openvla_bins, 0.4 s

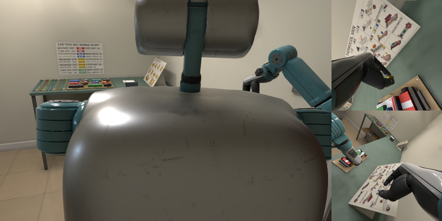R 336 -33 893, -4 94 35, -30 -35 89, 8, tips 16 30 124, 15 63 125, 7 44 75. L 113 137 1041, -21 77 61, -86 15 -48, 2, tips 16 -34 125, 16 -57 126, 6 -44 67. Base. Camera 600, 4 -94 -35

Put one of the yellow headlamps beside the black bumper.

128 128 128 128 128 128 21 128 128 128 128 128 128 128 128 128 128 128 128 128 128 128 1 128 128 128 128 128 128 128 128 128 124 56 169
